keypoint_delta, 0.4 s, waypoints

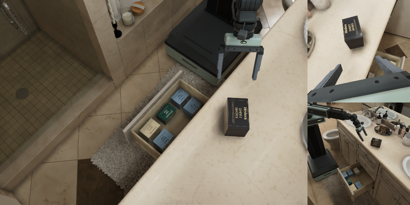R 238 896 529, -4 85 -53, -100 0 9, 110. Camera 1576, -5 90 43, 100 6 0

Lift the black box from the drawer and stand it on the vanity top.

done
